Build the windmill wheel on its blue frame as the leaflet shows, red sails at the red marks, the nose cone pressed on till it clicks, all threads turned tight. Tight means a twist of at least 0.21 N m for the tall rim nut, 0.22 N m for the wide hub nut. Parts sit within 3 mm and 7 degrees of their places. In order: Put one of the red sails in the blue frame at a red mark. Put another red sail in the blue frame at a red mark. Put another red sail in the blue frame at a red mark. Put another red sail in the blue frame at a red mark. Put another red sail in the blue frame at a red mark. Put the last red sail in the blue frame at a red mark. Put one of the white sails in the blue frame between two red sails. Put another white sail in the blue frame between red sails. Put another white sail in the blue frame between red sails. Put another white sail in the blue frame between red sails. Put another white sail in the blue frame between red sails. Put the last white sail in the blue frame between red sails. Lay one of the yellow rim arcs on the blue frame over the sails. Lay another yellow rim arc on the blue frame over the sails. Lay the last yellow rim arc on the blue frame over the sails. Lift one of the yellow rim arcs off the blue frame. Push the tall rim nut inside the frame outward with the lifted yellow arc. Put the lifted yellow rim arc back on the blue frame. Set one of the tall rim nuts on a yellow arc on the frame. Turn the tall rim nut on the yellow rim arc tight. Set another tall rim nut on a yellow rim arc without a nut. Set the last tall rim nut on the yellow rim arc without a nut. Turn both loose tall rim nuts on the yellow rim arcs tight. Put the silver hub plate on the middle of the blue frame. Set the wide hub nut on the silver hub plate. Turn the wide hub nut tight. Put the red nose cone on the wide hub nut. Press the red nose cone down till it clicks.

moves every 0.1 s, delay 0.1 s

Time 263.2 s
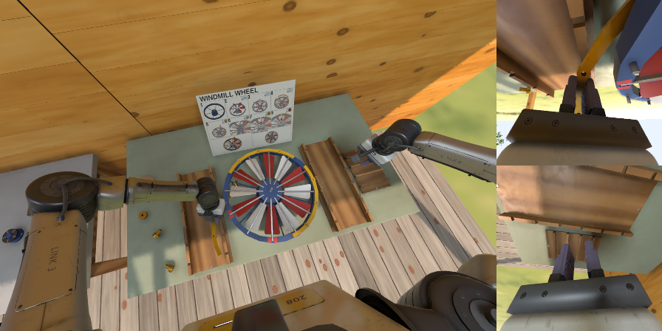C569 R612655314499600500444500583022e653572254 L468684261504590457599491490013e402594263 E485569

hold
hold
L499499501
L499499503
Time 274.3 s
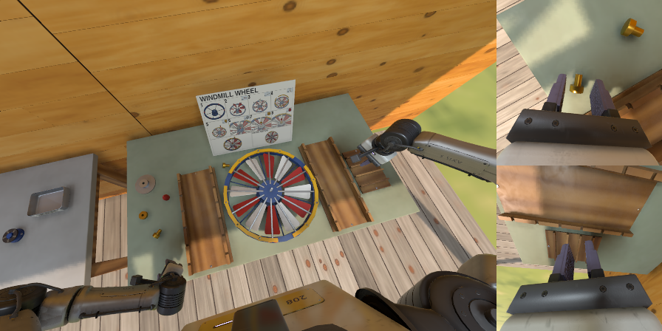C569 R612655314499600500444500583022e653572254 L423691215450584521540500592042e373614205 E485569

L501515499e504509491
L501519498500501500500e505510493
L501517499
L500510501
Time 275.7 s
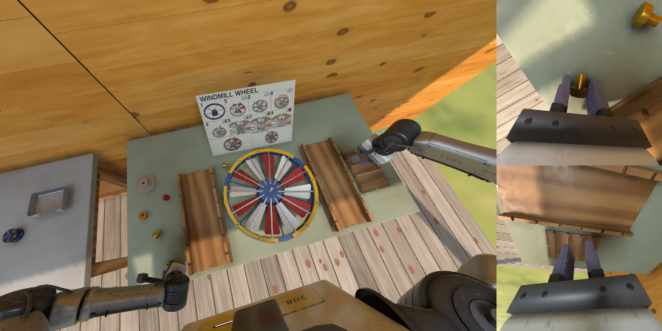C569 R612655314499600500444500583022e653572254 L423699215450584522541500591027e376618203 E485569

hold
L500499500
L500495500
L501488500500499499500
L507477503498495496500
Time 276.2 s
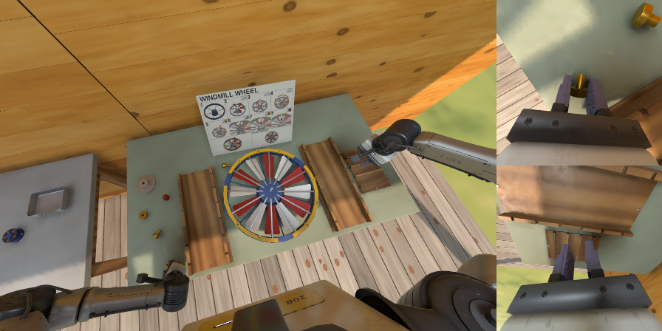C569 R612655314499600500444500583022e653572254 L423697215450584522541500591027e375617202 E485569

L515469507497488491500
L529466514495478482500
L542468519495468474500
L552470524497462468500e498495508
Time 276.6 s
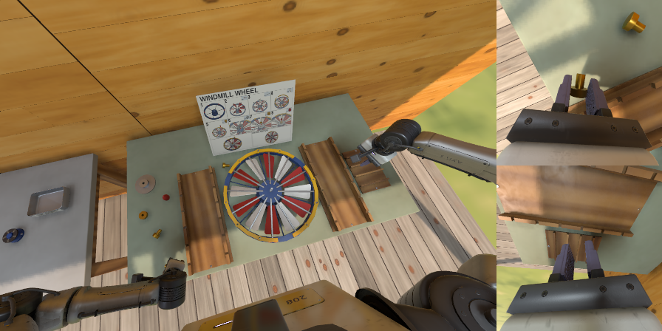C569 R612655314499600500444500583022e653572254 L431685218463593508520500598027e373613203 E485569

L555474527502460465500e498496504
L557479529507459464500
L556485531512458466500
L556491533517458468500
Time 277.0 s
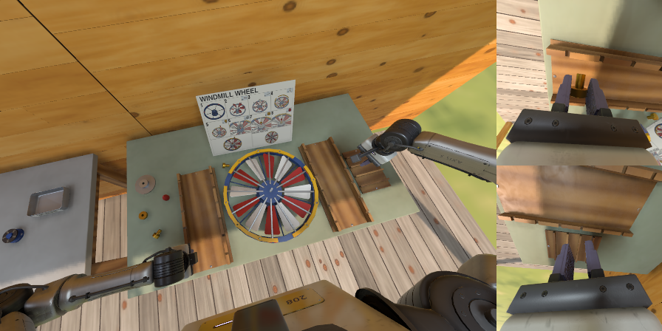C569 R612655314499600500444500583022e653572254 L450676228502600502470499595027e373613204 E485569

L555495535522458470500
L553497535526458474500
L550497535529458478500
L546496533531460483500e564560465
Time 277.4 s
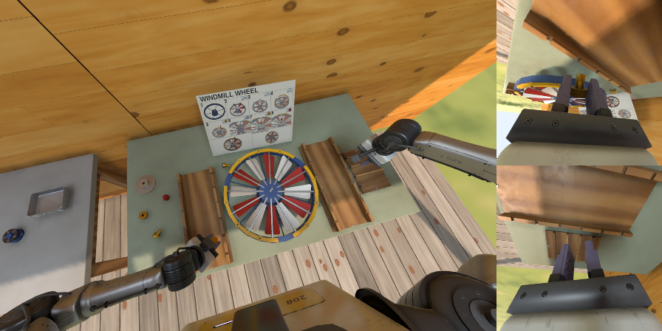C569 R612655314499600500444500583022e653572254 L472673242530587540422499562027e382627196 E485569

L541496530530463488500e571555468
L530496522524471493500e562540477
L520497514516480497500
L509498506509490499500
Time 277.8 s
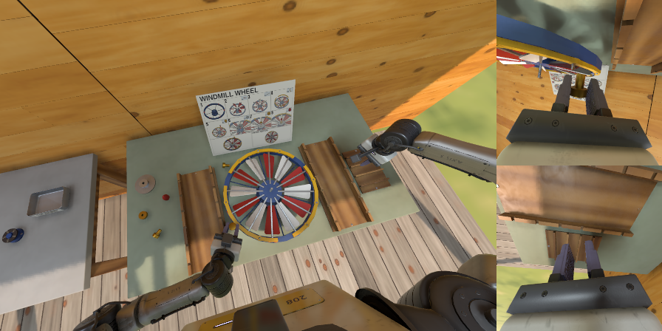C569 R612655314499600500444500583022e653572254 L488672254513558580401500516027e407648185 E485569

hold
hold
hold
L502501501
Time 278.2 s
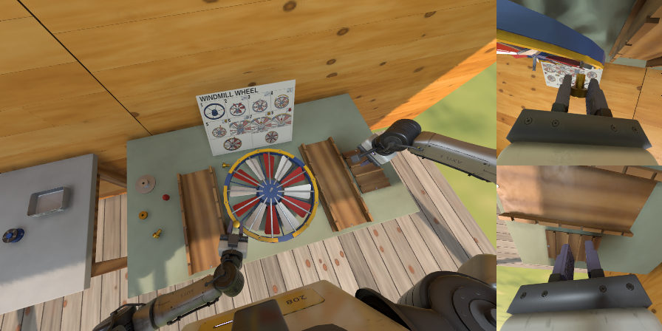C569 R612655314499600500444500583022e653572254 L491671255507552585400500508027e413651183 E485569

L503502502
L503502501
L501502500
L500504500
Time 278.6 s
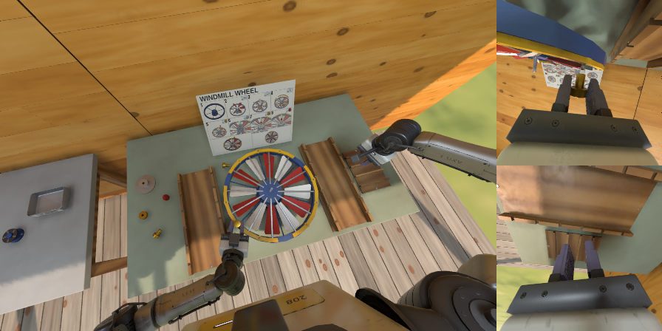C569 R612655314499600500444500583022e653572254 L492672256507552585400500508027e414651183 E485569

L500506500
L500507500
L500507499
L500508499
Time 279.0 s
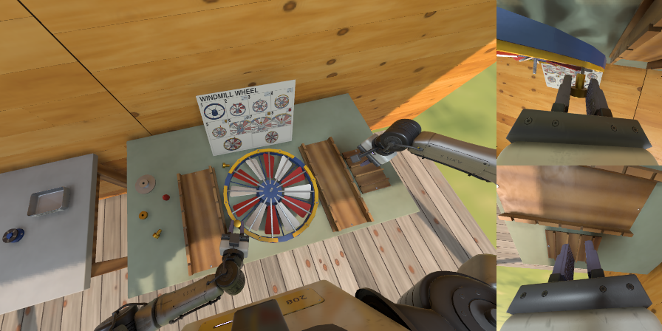C569 R612655314499600500444500583022e653572254 L492673256507551586400500508027e414651182 E485569

hold
L500508499
hold
hold
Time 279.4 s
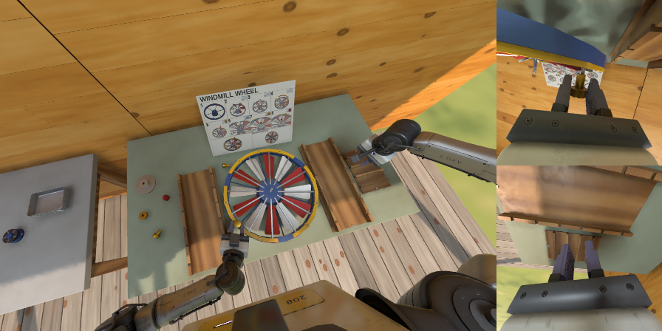C569 R612655314499600500444500583022e653572254 L492673256507550586400500508027e414651182 E485569

L500506498
L500503498
L500500498
L500496498
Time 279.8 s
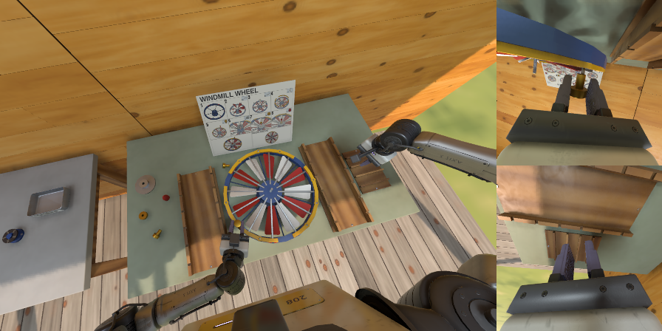C569 R612655314499600500444500583022e653572254 L492673256507550586400500508027e414651182 E485569

L500494499
L500493501
L500496501
hold
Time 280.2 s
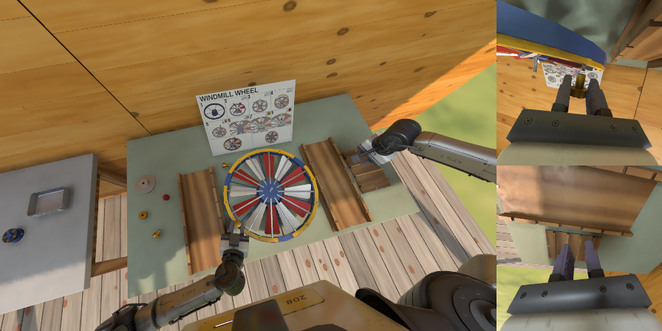C569 R612655314499600500444500583022e653572254 L492672256507552585400500508027e414651182 E485569

hold
L500502499
L501504498
L501506498
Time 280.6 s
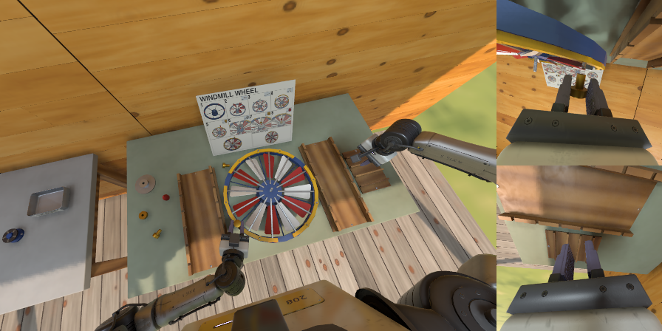C569 R612655314499600500444500583022e653572254 L492672256507552585400500508027e414651182 E485569

L500506499
L500507500
L500508500500500501500e499500503
L500508500
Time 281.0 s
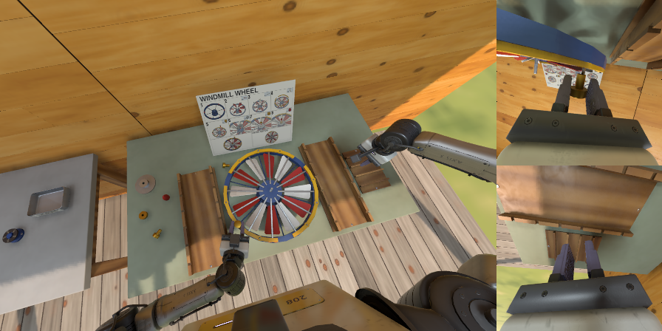C569 R612655314499600500444500583022e653572254 L492673255507550586400500508027e415651182 E485569

hold
hold
L499506500
L499504500
L499500500
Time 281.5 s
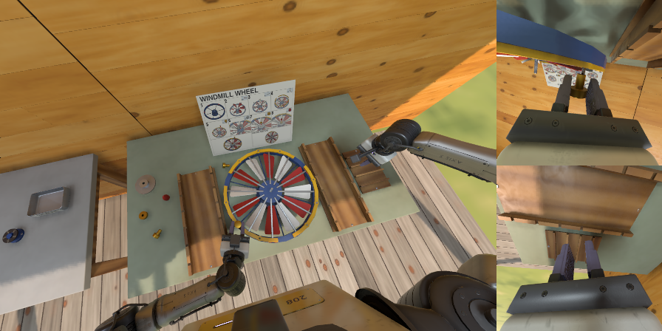C569 R612655314499600500444500583022e653572254 L492673255506550586400500508027e414651182 E485569

L499497500
L500494500
L500494501
L500496501
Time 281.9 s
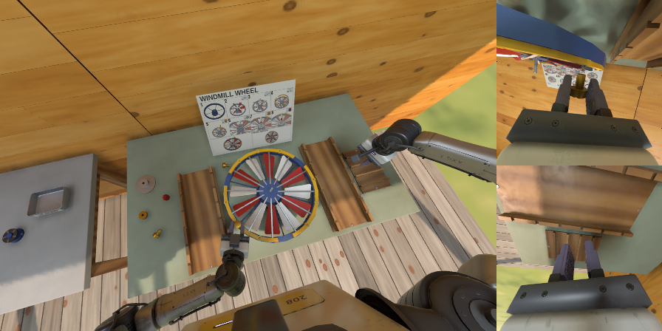C569 R612655314499600500444500583022e653572254 L492672255506552585400499508027e414651183 E485569

hold
hold
hold
L501502501500500499500
L501504502
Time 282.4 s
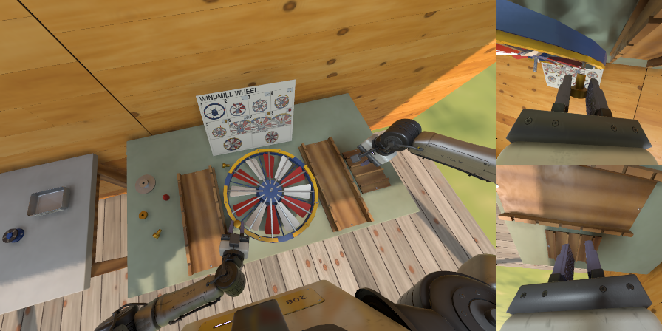C569 R612655314499600500444500583022e653572254 L492671256506552585400500508027e414651183 E485569

L501506502
L500506501
L500507500
L500508500
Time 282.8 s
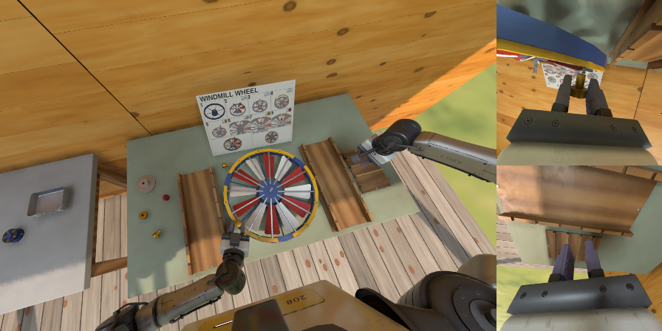C569 R612655314499600500444500583022e653572254 L492673256507551585400500507027e415652183 E485569

hold
hold
hold
L499508498
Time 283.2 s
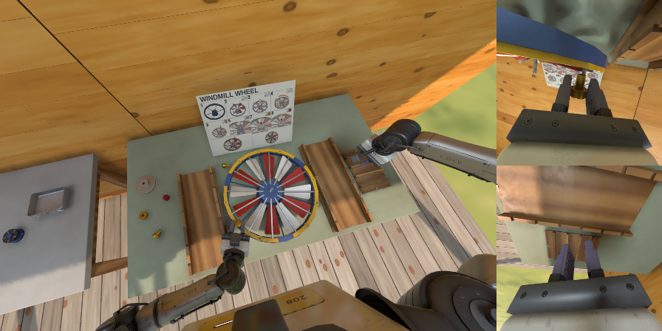C569 R612655314499600500444500583022e653572254 L492674257507550586400500508027e415652182 E485569

hold
L499506498
L499504498
L499500498
L499496498
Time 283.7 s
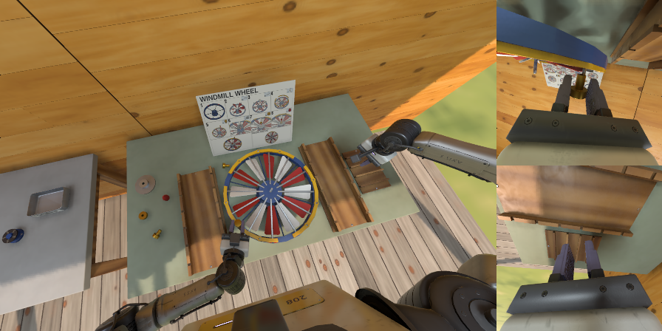C569 R612655314499600500444500583022e653572254 L492673257507551586400501508027e415652182 E485569

L500494499
L500494500
L500496501
hold
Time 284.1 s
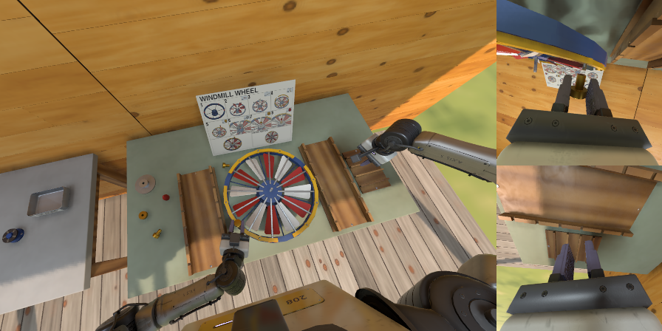C569 R612655314499600500444500583022e653572254 L492671256507552585400500508027e415652182 E485569

hold
hold
L500501500503500500500
L500501499505500500500e498499500
L499502499507500499500
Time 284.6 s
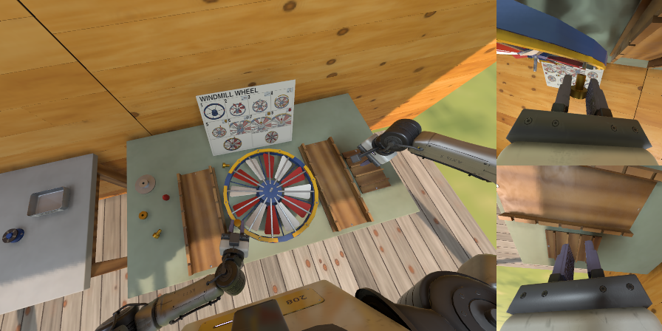C569 R612655314499600500444500583022e653572254 L492672256507550587400500507027e414651182 E485569

L499502500508500499500
L499502499507500499500
L500501498506500499500
hold
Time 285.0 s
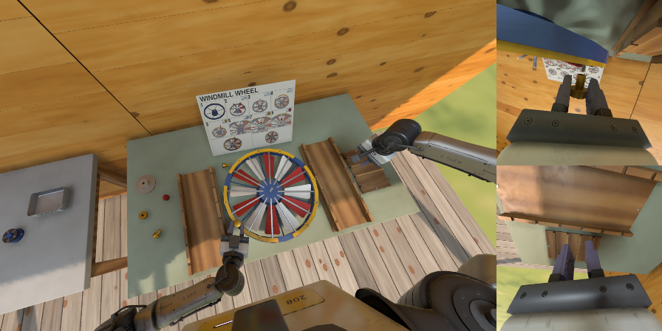C569 R612655314499600500444500583022e653572254 L492672256507542591400501507027e414651181 E485569

hold
L500500501
hold
hold
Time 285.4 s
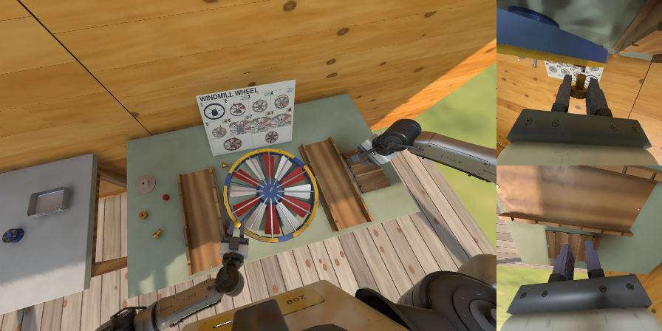C569 R612655314499600500444500583022e653572254 L492672256507539592400501507027e413651180 E485569

hold
L499500500
L499501500501500501500
L499502500
L499502500
L500503500
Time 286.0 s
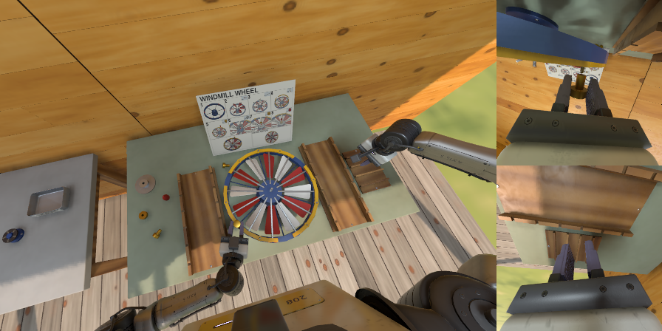C569 R612655314499600500444500583022e653572254 L491673256507538592400500507027e413651180 E485569

L500505500
L500505500
L499505500
L499503500
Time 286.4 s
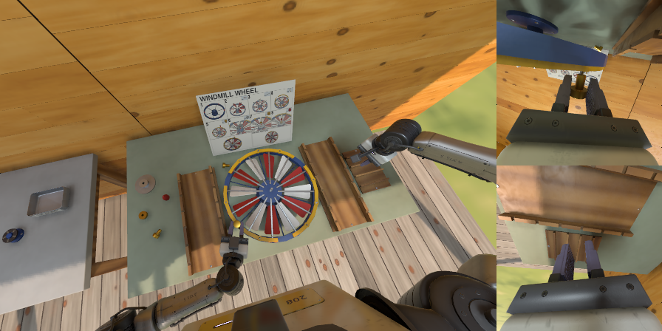C569 R612655314499600500444500583022e653572254 L491675256507538592400500508027e413651180 E485569

hold
hold
L499501500500500500510
L499501501500500500507
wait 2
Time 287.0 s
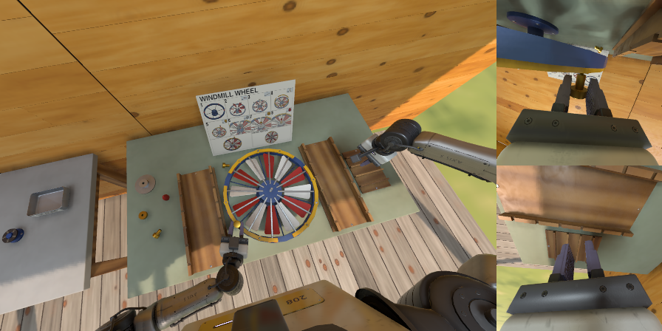C569 R612655314499600500444500583022e653572254 L491675256507538592400501508027e413651180 E485569

hold
L500500500
L500500500491494500500
L499500500475483500500e530512502
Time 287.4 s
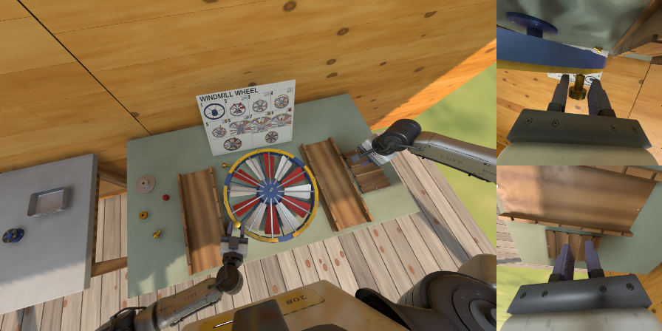C569 R612655314499600500444500583022e653572254 L491675256507539592400500507034e413651180 E485569

L500500500463476497500
L501500500459473494500
L500501498459473490500e559516512
L500501498460473487500
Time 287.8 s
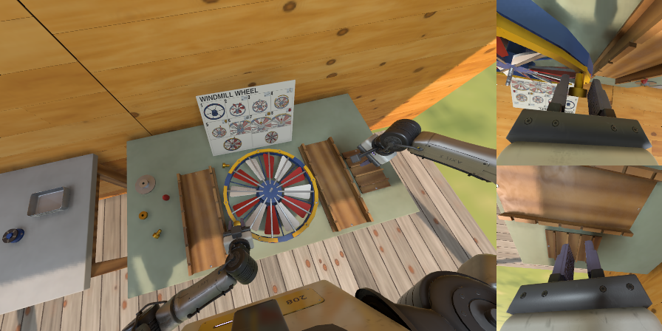C569 R612655314499600500444500583022e653572254 L491675256485578560404501474034e430657181 E485569

L500500498466476486500
L500500499475482488500
L500501498483487490500
L499500499486489491500e529500498
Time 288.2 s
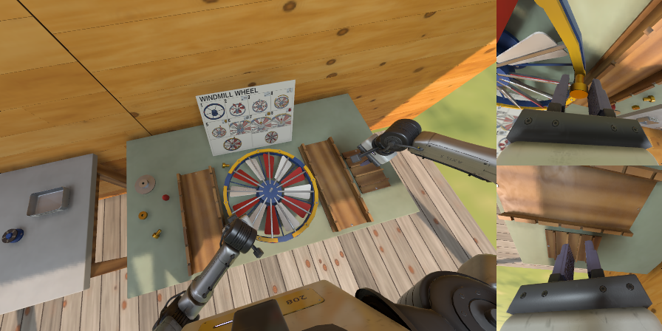C569 R612655314499600500444500583022e653572254 L491675256491598515417501444034e451660186 E485569

L500500500487489491500e561495484
L501501500489491492500e572490480
L502502497494495496500
hold
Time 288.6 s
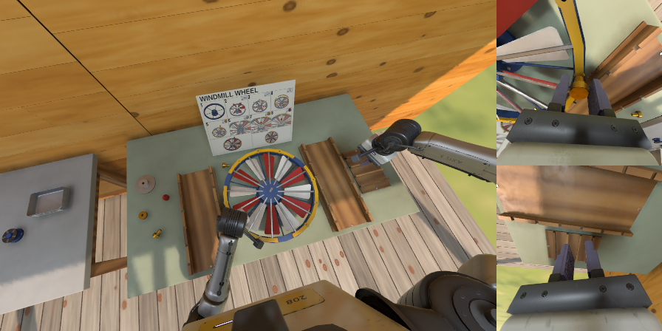C569 R612654314500600500444500583022e653572254 L491676255501600500424501435034e473657180 E485569

hold
hold
hold
L501499500500500500512e509498499
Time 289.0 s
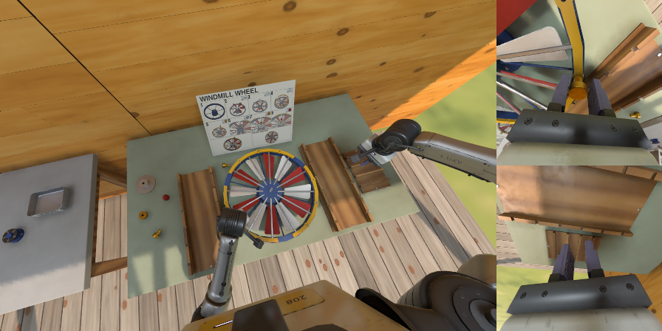C569 R612655314499600500444500583022e653572254 L491676255500600500424500435034e473657180 E485569

L501498500e513497498
Le510497499
hold
hold
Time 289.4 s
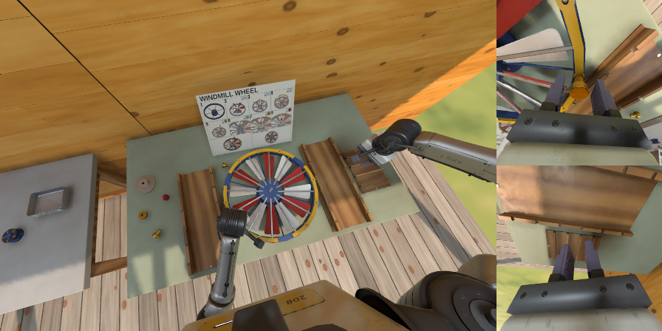C569 R612655314499600500444500583022e653572254 L491675255500600500424500435046e476656180 E485569

hold
hold
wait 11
L500497501503500503500
L499494502507500507500
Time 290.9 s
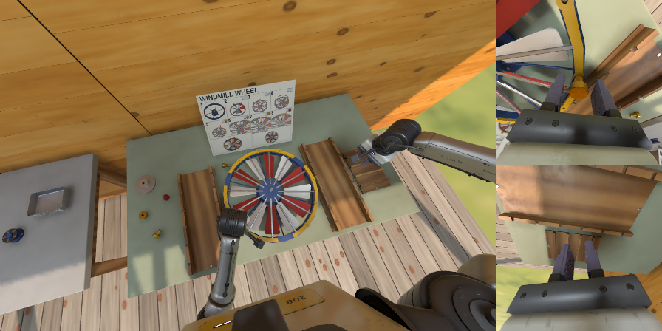C569 R612655314499600500444500583022e653572254 L491675255500600500424500435046e476657179 E485569

L498490502512500511500
L497487503516500513500e495499488
L497481503517500514500e506496483
L495474502516501514500e513494482
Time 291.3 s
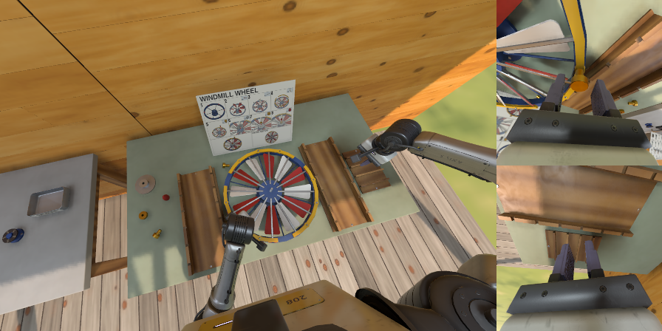C569 R612655314499600500444500583022e653572254 L490671256484597518424500435046e475656175 E485569

L488466500514500512500e509495487
L479460498512500510500e505497490
L472456496510500508500e503498495
L471455495508500507500
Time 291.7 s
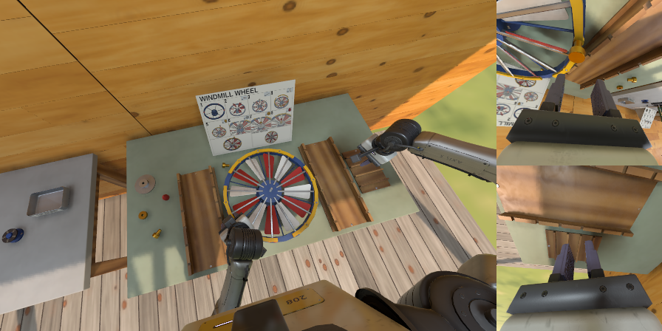C569 R612655314499600500444500583022e653572254 L486658256471589535424500435046e477655171 E485569

L476462495506500506500e502500502
L481472497505500505500e502499502
L490485498
hold
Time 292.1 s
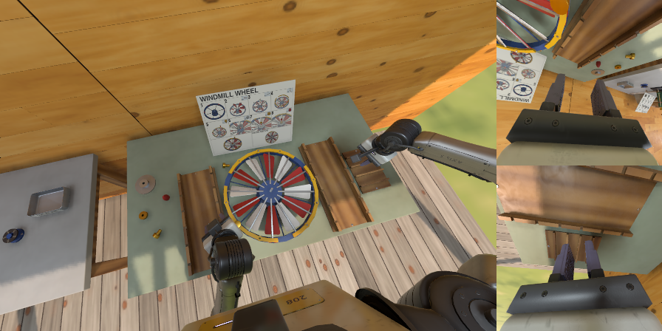C569 R612655314499600500444500583022e653572254 L476643254464583543424500435046e478655171 E485569

hold
hold
hold
L501500501501500500500
L503498504502501499500
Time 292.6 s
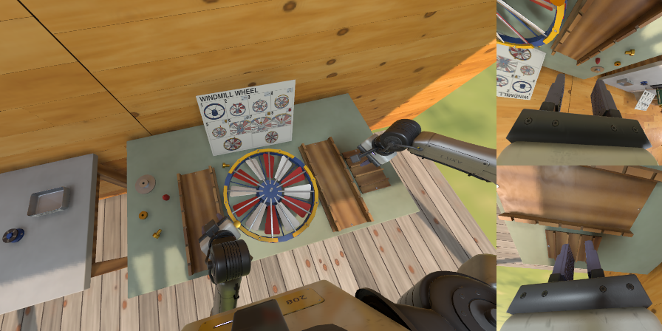C569 R612655314499600500444500583022e653572254 L475642254463582544424500435046e478655172 E485569

L506496508504502498500e496503508
L510493513506503496500e493505513
L514491516508504495500e491505516
L519488519510505493500e490505518
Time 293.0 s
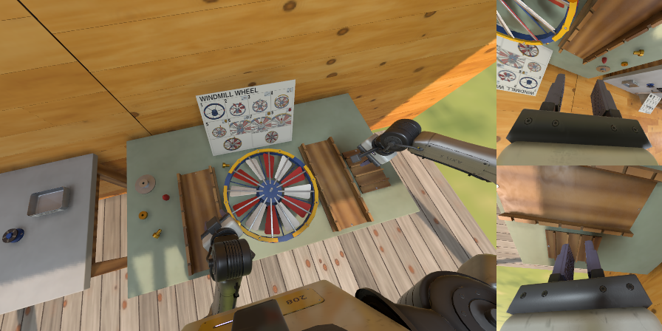C569 R612655314499600500444500583022e653572254 L479639259468580552422509438046e476656176 E485569

L523486521512506491500e488506522
L526483523513508490500e486506526
L530481523513509489500e484505530
L534478522513511488500e483504534
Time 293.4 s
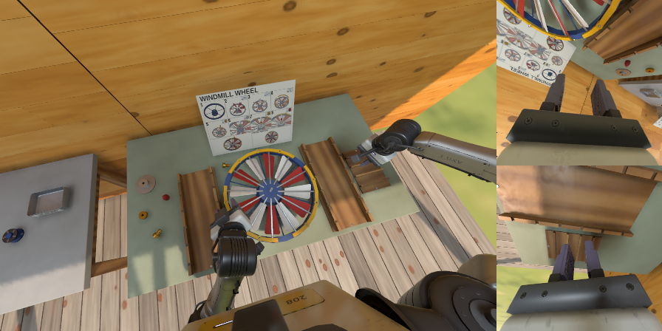C569 R612655314499600500444500583022e653572254 L488633267482574565419527448046e472658183 E485569

L538477519513512487500e481503538
L541476516512514486500e479501541
L543477511511515485500e477498543
L545478507509517485500e475495545
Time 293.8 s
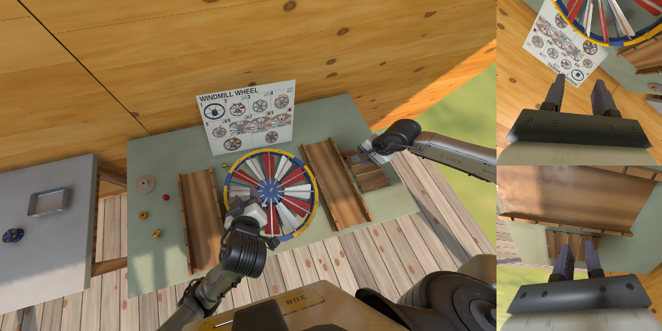C569 R612655314499600500444500583022e653572254 L503624274507562578419549469046e465659199 E485569

L545481501506518486500e474492548
L544484496503519487500e474488550
L541490491500519488500e473484550
L538495485497519490500e473480551
